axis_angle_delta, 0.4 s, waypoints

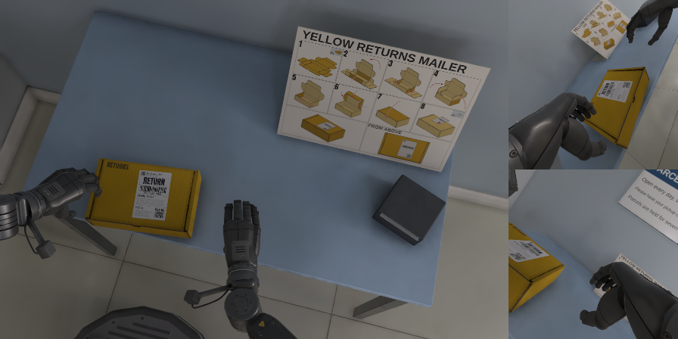R 455 -225 889, 56 17 -81, 78 23 59, 52, tips 15 13 125, 21 80 126, 4 80 126, -13 81 121, -27 83 109. L 411 101 922, 9 -5 -99, -86 50 -10, 52, tips 15 -13 124, 21 -80 125, 4 -81 125, -12 -80 122, -27 -83 109. Base. Camera 189 -330 2082, 31 7 -95, 24 -97 1

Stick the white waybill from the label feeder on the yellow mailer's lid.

right position: -0.1 0.1 0.0; rotation: 0.01 1.00 0.00 0.1; gripper: 5.2; thumb: 0.0 0.0 0.0; index: 0.0 0.0 0.0; middle: 0.0 0.0 0.0; ring: 0.0 0.1 0.0; little: 0.0 -0.1 0.0
left position: -2.6 8.9 0.1; rotation: -0.29 -0.43 0.86 6.6; gripper: 5.3; thumb: 0.0 0.0 0.0; index: 0.0 0.0 0.0; middle: 0.0 0.0 0.0; ring: 0.0 0.0 0.0; little: 0.0 0.0 0.0
base: 0.0 0.0 0.0
